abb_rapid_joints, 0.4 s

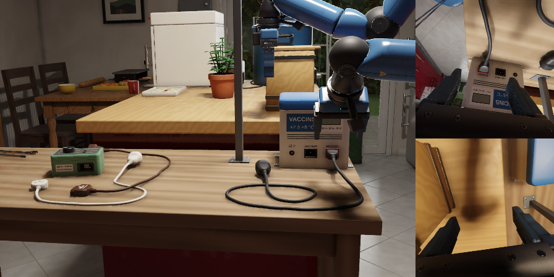R joints 15 25 90 0 -115 -15, 555 -347 225, 0 0 -100, 0 100 0, 94. L joints -12 -3 98 39 -88 -80, 406 1 116, -3 -64 -77, 100 -5 0, 80. Torso joints 817. Camera 572 1018 332, 12 -97 -22, -99 -12 -3
T_ROB_R: MoveAbsJ [15.4,25.3,89.6,0.0,-114.9,-15.4], vmax, fine, tool0;
T_ROB_R: g_MoveTo 94.0;
T_ROB_L: MoveAbsJ [-12.0,-2.6,97.7,39.1,-88.0,-79.7], vmax, fine, tool0;
T_ROB_L: g_MoveTo 80.2;
Set_torso [816.9];

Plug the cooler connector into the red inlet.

T_ROB_R: MoveAbsJ [15.4,25.4,89.5,0.0,-114.9,-15.4], vmax, fine, tool0;
T_ROB_L: MoveAbsJ [-12.1,-2.6,97.7,39.1,-88.1,-79.7], vmax, fine, tool0;
